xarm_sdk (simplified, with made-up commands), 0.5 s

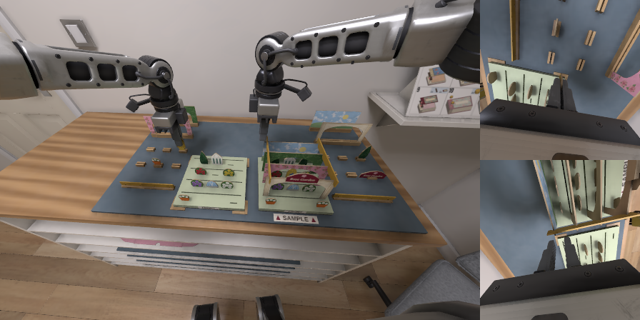R 502 -115 1009, 0 0 -100, -99 17 0, 18. L 547 150 965, 0 0 -100, 99 -16 0, 2. Base. Head -6 46. Camera 120 -8 1299, 69 -7 -72, -10 -100 0
right.set_servo_cartesian([502.4, -114.6, 1009.1, -179.8, 0.3, -99.5])
right.set_gripper_position(140)
left.set_servo_cartesian([546.5, 149.8, 964.9, 179.8, -0.2, 80.6])
left.set_gripper_position(16)
base.move(0.0, 0.0, 0.0)
head.move(-5.6, 45.9)

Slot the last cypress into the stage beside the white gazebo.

right.set_servo_cartesian([498.4, -235.9, 1010.5, -179.8, 0.1, -99.5])
left.set_servo_cartesian([475.1, 60.6, 959.7, 179.9, 0.0, 80.5])
left.set_gripper_position(1)
